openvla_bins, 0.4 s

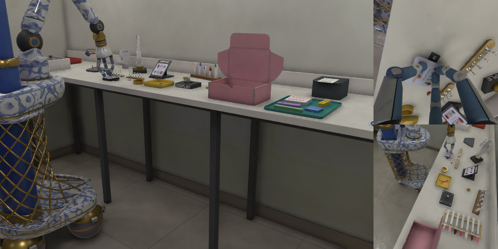R -434 -288 1960, 13 88 45, 60 -43 67, 14, tips 0 -28 146, 8 4 147, -7 4 146. Base. Camera 1153, -1 -95 -30

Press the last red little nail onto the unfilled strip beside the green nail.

128 123 126 128 128 128 30 128 125 129 128 128 128 128 128 128 128 128 128
